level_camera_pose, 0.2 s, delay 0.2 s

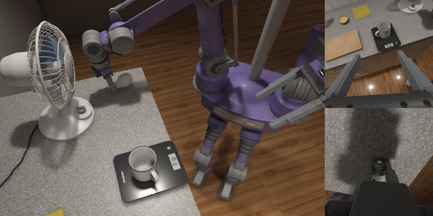R -214 774 741, 12 99 7, -49 0 87, 25. L 243 459 370, -73 68 -9, -9 5 100, 80. Camera 797, 0 78 63, 100 1 0
R446693435512599507451500587025 L561615342427568491491505600080

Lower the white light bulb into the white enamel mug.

R450683425503600491442509581020
